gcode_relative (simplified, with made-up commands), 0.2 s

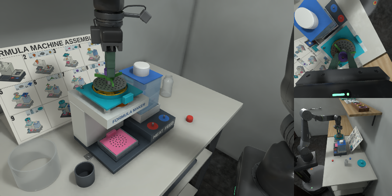R 590 109 272, 0 0 -100, -68 73 0, 27. Base. Camera 286 524 516, 34 -77 -54, -88 -46 9

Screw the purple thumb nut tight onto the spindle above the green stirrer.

G91 G1 X0.4 Y0.1 Z0.0 A0.2 B0.1 C0.4 S17.0
